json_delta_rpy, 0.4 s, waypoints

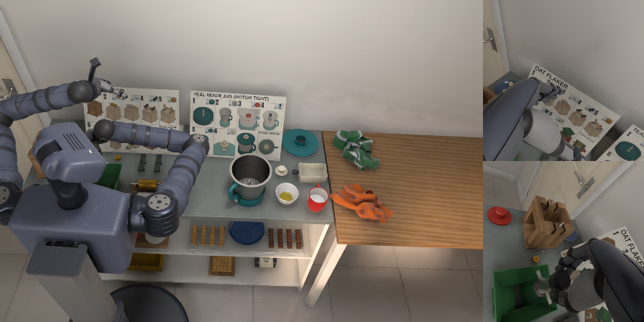R 423 106 255, 1 1 -100, 61 79 1, 24, tips 16 26 125, 24 66 126, 6 66 125, -10 43 56, -22 42 51. L 569 26 450, 47 -59 -66, -67 -72 17, 96, tips 15 12 123, 21 -106 124, 4 -106 125, -13 -107 122, -28 -104 102. Base. Camera -536 -444 1460, 63 0 -78, 5 -100 5

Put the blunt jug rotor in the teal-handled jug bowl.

{"right": {"position": {"x": 9.0, "y": -143.4, "z": 26.3}, "rotation": {"roll": -0.4, "pitch": 0.4, "yaw": -14.4}, "grip": 0.10, "thumb": {"thumb_x": 1.7, "thumb_y": 18.0, "thumb_z": -5.0}, "index": {"index_x": -1.4, "index_y": -9.3, "index_z": -2.7}, "middle": {"middle_x": -0.2, "middle_y": -7.0, "middle_z": -2.4}, "ring": {"ring_x": -0.2, "ring_y": -0.1, "ring_z": -0.2}, "little": {"little_x": 0.7, "little_y": -0.8, "little_z": 0.7}}, "left": {"position": {"x": -0.2, "y": 0.2, "z": 0.1}}}
